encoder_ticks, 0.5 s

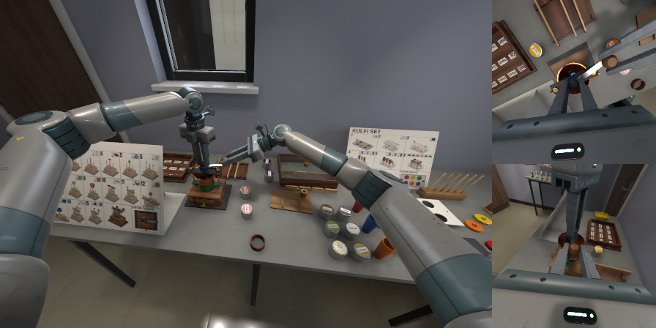R joints 74 15 -71 71 -61 55 -57, 690 154 221, -10 88 -46, 99 11 -1, 27. L joints 97 38 -92 88 95 -93 31, 673 245 215, 0 1 -100, -32 -95 -1, 26. Torso joints 701. Base. Camera 143 10 639, 78 8 -62, 10 -100 0
2887,2217,1237,2852,1357,2677,1397,27,3151,2483,1003,3051,3126,995,2401,26,701,0,0,2048

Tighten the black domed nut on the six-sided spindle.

2885,2216,1237,2848,1360,2679,1397,0,3133,2484,1030,3052,3114,978,1564,0,702,0,0,2048
